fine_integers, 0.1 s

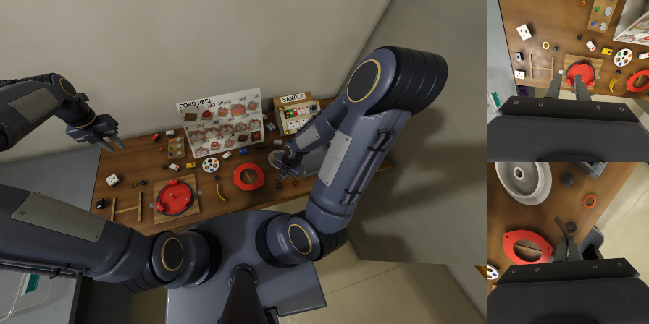R 324 -245 909, 0 0 -100, -77 -64 0, 3. L 442 382 1117, 0 0 -100, 17 -99 0, 26. Base. Camera 38 -10 1588, 49 -8 -87, -16 -99 0
32384,-24462,90933,28469,-13272,-22,278,44153,38224,111673,-31294,-2671,-21,2639,0,0,0

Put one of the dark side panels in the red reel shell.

32884,-19447,90966,29442,-10913,-36,24,44148,38205,111681,-31297,-2670,-19,2639,-2,0,0
